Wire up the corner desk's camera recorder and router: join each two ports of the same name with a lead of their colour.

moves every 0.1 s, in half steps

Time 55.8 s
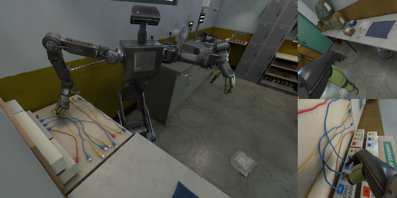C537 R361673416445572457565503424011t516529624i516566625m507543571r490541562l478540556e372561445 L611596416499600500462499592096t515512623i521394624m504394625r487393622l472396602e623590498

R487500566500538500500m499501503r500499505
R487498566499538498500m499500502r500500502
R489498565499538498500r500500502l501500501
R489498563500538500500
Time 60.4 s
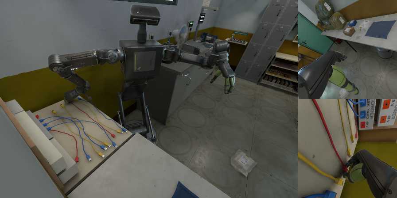C537 R347690475443573538445500417004t515532625i516560626m506543574r490540566l479539560e371591441 L611596416499600500462500592096t515512623i521394624m504394625r487393622l472396602e623590498

R502480501500498500500t502519493i503480492m500500497r500500498l500500498
R501462502500492500500t504530486i506471485r500500497
R501456504500480500500t503522491i504480491m500500497l501500497
R501458504500470500500t501515495i502486495m500500497r500500497
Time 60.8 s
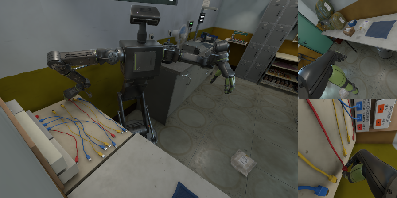C537 R347684475441573533451500413002t515534624i517558625m506543571r490540563l479539557e370586442 L611596416499600500462500592096t515512623i521394624m504394625r487393622l472396602e623590498

R503458503500464500500t501514495m500500497r500500497l501501498
R502458501500462500500i501485494m500500497l501500498
R502466491500462500500t502516494i503483493m500500497r500500497l500500498
R500474479500462500500t503519493i504479491m500500497l500500498
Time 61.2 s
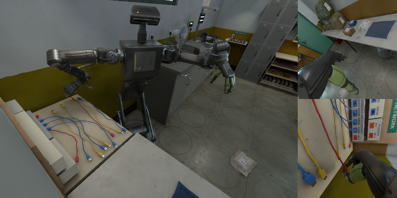C537 R347676474434573516477500403002t515534624i516559625m506544568r491540560l479540555e370584443 L611596416499600500462500592096t515512623i521394624m504394625r487393622l472396602e623590498

R498484463500462500500t502514495i502485494m500500497r500501497l500500498
R496494447500464500500m500500497l500501498e503484497
R497502437500464500500t503514495r499501498l500501498
R498504432500462500500m500501498r499501499
